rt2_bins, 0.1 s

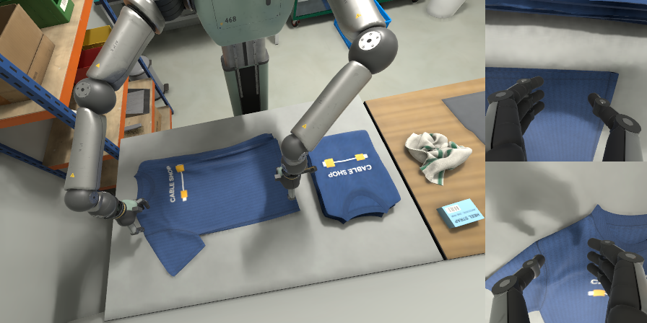R 562 -552 861, -2 0 -100, -100 1 2, 68, tips 0 -44 145, 23 42 146, 0 42 146, -23 42 146. L 552 39 860, -2 -1 -100, 100 -2 -2, 70, tips 0 45 145, 23 -43 146, 0 -43 146, -23 -43 147. Base. Camera 817 -100 1709, -43 -1 -90, 18 98 -10

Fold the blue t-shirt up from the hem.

0 129 128 123 128 128 128 116 128 128 128 128 128 128 128 128 128 128 128 128 129 128 123 128 128 128 112 128 128 128 128 128 128 128 128 128 128 128 128 128 128 128
